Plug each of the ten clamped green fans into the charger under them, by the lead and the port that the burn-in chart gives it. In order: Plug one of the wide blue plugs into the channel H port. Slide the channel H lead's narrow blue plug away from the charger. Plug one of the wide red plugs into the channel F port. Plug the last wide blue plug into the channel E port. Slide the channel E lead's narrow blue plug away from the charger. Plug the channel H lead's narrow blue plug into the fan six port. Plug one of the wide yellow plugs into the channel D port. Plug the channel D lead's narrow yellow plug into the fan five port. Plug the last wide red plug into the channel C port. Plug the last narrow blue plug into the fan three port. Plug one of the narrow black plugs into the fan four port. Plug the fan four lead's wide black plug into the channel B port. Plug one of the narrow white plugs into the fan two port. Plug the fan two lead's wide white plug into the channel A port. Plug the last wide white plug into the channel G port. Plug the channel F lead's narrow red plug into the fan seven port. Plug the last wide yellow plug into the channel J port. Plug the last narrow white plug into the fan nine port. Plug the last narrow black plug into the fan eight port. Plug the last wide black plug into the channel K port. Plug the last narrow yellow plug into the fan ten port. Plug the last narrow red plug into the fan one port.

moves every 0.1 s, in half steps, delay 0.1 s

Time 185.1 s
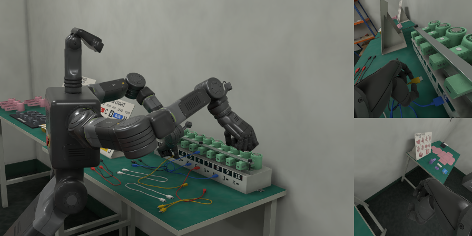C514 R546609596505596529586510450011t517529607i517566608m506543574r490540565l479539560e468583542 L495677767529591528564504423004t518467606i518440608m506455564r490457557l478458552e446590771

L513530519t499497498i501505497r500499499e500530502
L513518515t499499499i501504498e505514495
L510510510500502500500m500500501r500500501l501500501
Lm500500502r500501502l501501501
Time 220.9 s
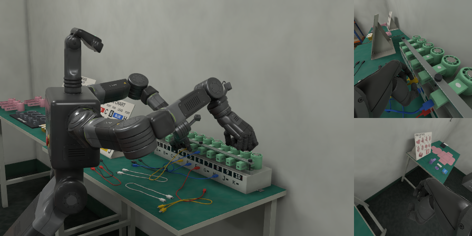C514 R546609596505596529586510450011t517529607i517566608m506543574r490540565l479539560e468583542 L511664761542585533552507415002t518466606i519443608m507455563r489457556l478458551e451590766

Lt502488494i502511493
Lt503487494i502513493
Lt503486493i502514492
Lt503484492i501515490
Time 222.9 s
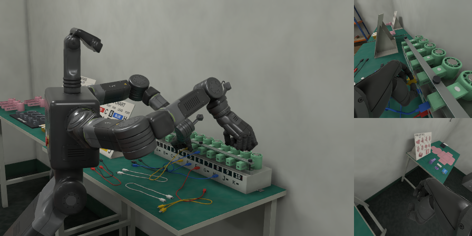C514 R546609596506596529586510450011t517529607i517566608m506543574r490540565l479539560e468583542 L512664762539585535558507419001t516465606i518443608m507455563r489457556l478458551e452591764

L515496515500488498500
L514498513500486498500
L511498514500500498500
L507498516500518500500
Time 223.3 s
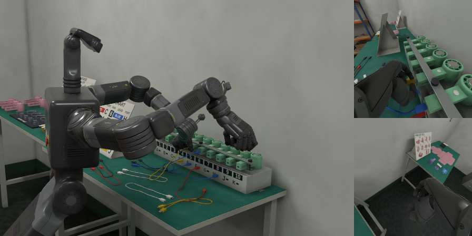C514 R546609596506596529586510450011t517529607i517566608m506543574r490540565l479539560e468583542 L512664763537585538564507423001t514465606i518442608m507455562r489457556l478458551e453592762

L505496515500520500500
hold
hold
hold
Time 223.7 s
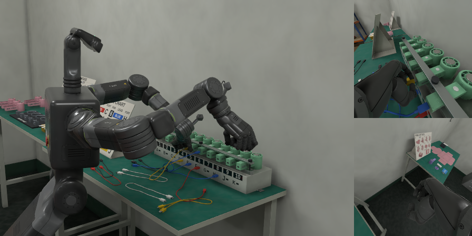C514 R546609596506596529586510450011t517529607i517566608m506543574r490540565l479539560e468583542 L512664763540585534555507417001t514465606i518443608m507455562r489457556l478458551e452591764

L503496507500504498500
L498496502500510498500
L494498499
L493498496
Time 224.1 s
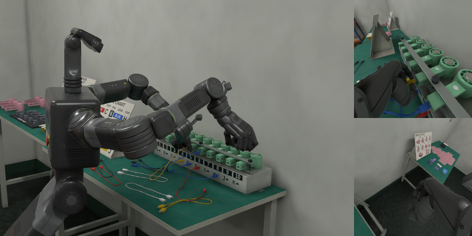C514 R546609596505596529586510450011t517529607i517566608m506543574r490540565l479539560e468583542 L512664763542585533552507415001t515464606i518443608m507455562r489457556l478458551e451590765

L489498494
L485496491t503482489i504518488
L482498488t502486492i503515491m500499499r500499499l500500499
L484498489t502490495i502511494
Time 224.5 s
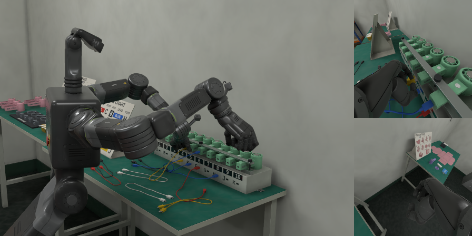C514 R547609596505596529586510450011t517529607i517566608m506543574r490540565l479539560e468583542 L510664762542585532552507415001t516465606i518443608m507455562r489457556l478458551e451590766

L487498493
Lm500500501l501500500
hold
hold
L480496496500500502500
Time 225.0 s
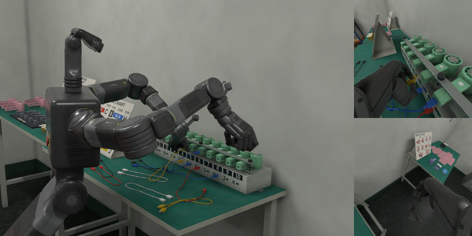C514 R546609596505596529586510450011t517529607i517566608m506543574r490540565l479539560e468583542 L509664760542585532552507415002t516465606i518443608m507454562r490456555l478458550e450589766

L459498492
L429516496501500504500
L411536507503500507500
L401552515502500511500
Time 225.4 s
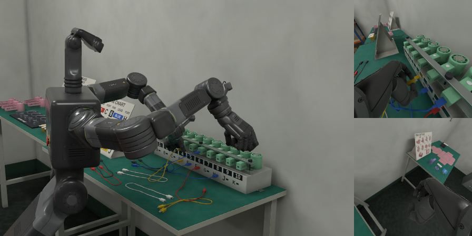C514 R546609596505596529586510450011t517529607i517566608m506543574r490540565l479539560e468583542 L502665759541585532552507415002t516465606i518443608m507454562r490456555l478458550e448589768

L401554517500500510500t501489494i502512493r500500501e474522528
L400558519500500510500e475524526
L405558516500500508500t501490495
L428562512501500506500
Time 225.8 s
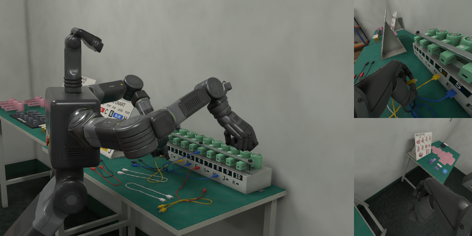C514 R546609596505596529586510450011t517529607i517566608m506543574r490540565l479539560e468582542 L483675762536587533551512415002t516465606i518443608m507454562r490457556l478458550e443593774

L453560509501500504500
L476550506499498504500
L489536502
L498522502
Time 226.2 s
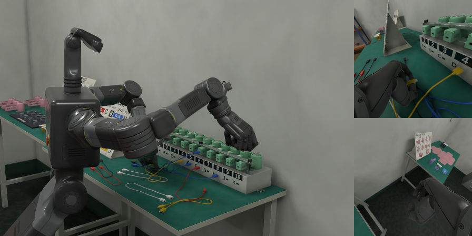C514 R546609596505596529586510450011t517529607i517566608m506543574r490540565l479539560e468583542 L472687764533588534550514415002t515465606i518443608m507454562r490457556l478458550e441600776

L498514502t503489495i502511494
L498506502
hold
Lt503487493i503513492
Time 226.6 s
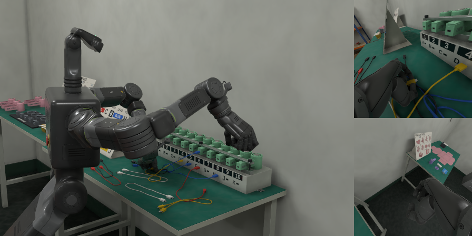C514 R546609596505596529586510450011t517529607i517566608m506543574r490540565l479539560e468583542 L472690764532589534551514415002t516465606i518443608m507454562r490457556l478458550e442602775

Lt503484492i503515491
Lt504482490i504517489
Lt503484491i503515490m500501501r500501501l500501501
Lt502493497i501506495m500501505r500502504
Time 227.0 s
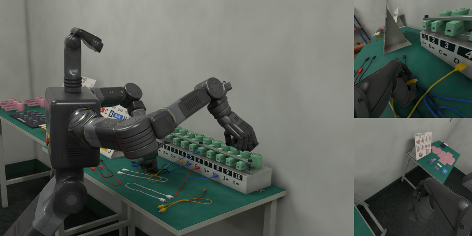C514 R546609596505596529586510450011t517529607i517566608m506543574r490540565l479539560e468583542 L472690764532589533551514415001t516465606i519443608m507454562r490457556l478458550e442602775

Lt501502500i499496499m499501507r500502507l501503505
Lt501507502i498492500m499501510r500502508l501502508
Lt501508502i499491500m500502505
Lt501508503i499493501m500501504r500501503
